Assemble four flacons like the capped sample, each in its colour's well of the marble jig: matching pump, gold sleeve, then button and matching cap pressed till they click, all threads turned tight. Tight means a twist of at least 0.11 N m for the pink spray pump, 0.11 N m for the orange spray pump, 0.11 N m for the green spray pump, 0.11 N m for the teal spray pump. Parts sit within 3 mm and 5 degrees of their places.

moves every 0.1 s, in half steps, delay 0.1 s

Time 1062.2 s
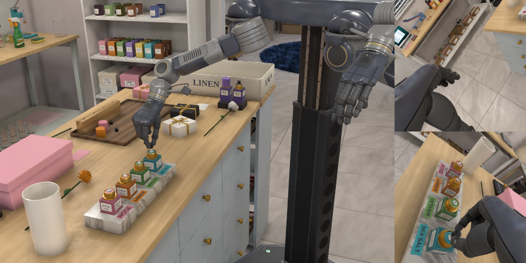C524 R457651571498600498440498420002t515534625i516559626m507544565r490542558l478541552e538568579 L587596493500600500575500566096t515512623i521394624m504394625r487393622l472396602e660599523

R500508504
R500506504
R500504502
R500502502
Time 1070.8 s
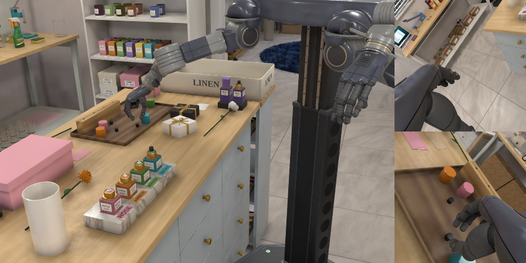C524 R431672681498600500401498490019t515530625i523564626m506564625r490540566l478539560e473595618 L587596493500600500575500566096t515512623i521394624m504394625r487393622l472396602e660599523

R502530502
R500516500500500500500
hold
hold
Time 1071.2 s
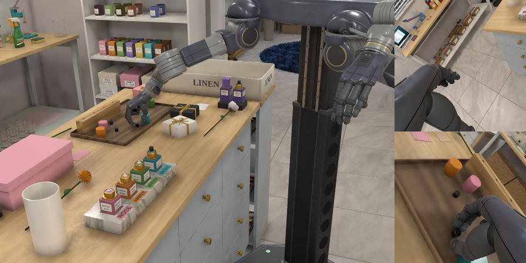C524 R431678681498600500401498490019t515530625i523564626m506564625r490540566l478539560e474599619 L587596493500600500575500566096t515512623i521394624m504394625r487393622l472396602e660599523

hold
Rt500506500i500495500m500496500
hold
Ri500494500m500496501
Rt500505500i500494500m500496501
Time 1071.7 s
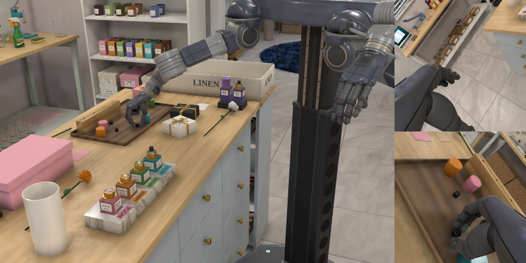C524 R431678681498600500401498490012t515533625i523560626m506561625r490540566l478539560e474599619 L587596493500600500575500566096t515512623i521394624m504394625r487393622l472396602e660599523

R502500502t500501500i500498500m500495500
Ri500500499m500494499
Rt500506498i499496498m500498498r500500499
Rt501512496i499494498m500497498r500500497l501500498
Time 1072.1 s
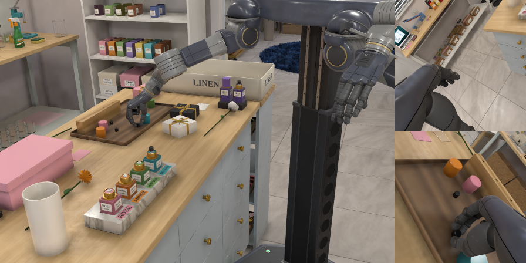C524 R431678681498600500401498490009t515534625i524558626m506558626r490540566l478539560e474599619 L587596493500600500575500566096t515512623i521394624m504394625r487393622l472396602e660599523

Rt501514496i499493499m500497498
Rt501512496m500495498r500500497l501500497
R500482500i499494498r500500497e496482500
R500452500l501500497e496466492
